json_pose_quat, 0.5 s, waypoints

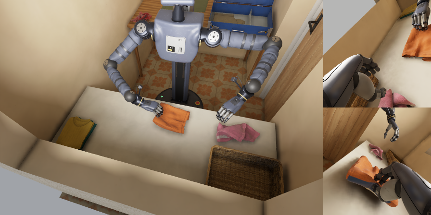R 469 -27 57, 1 42 -91, 4 90 42, 0, tips 17 46 121, 23 61 126, 3 60 125, -12 55 121, -28 55 110. L 480 358 182, 20 -17 -97, -73 63 -26, 46, tips 15 -16 124, 21 -77 125, 4 -77 125, -13 -78 122, -28 -80 110. Base. Camera 1107 228 1110, -53 -20 -82, -27 96 -6
{"right": {"position": [0.469, -0.027, 0.057], "rotation": [0.002, 0.019, 0.976, 0.217], "gripper": 0.000, "thumb": [0.017, 0.046, 0.121], "index": [0.023, 0.061, 0.126], "middle": [0.003, 0.060, 0.125], "ring": [-0.012, 0.055, 0.121], "little": [-0.028, 0.055, 0.110]}, "left": {"position": [0.480, 0.358, 0.182], "rotation": [0.054, -0.416, 0.900, -0.120], "gripper": 0.046, "thumb": [0.015, -0.016, 0.124], "index": [0.021, -0.077, 0.125], "middle": [0.004, -0.077, 0.125], "ring": [-0.013, -0.078, 0.122], "little": [-0.028, -0.080, 0.110]}, "base": [0.000, 0.000, 0.000]}

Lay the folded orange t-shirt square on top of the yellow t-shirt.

{"right": {"position": [0.470, -0.022, 0.083], "rotation": [0.002, 0.018, 0.976, 0.218], "thumb": [0.019, 0.067, 0.109], "index": [0.020, 0.041, 0.118], "middle": [0.004, 0.050, 0.121], "ring": [-0.013, 0.055, 0.121], "little": [-0.028, 0.056, 0.110]}, "left": {"position": [0.480, 0.358, 0.181], "rotation": [0.057, -0.410, 0.902, -0.125], "middle": [0.004, -0.078, 0.125], "little": [-0.028, -0.079, 0.109]}}
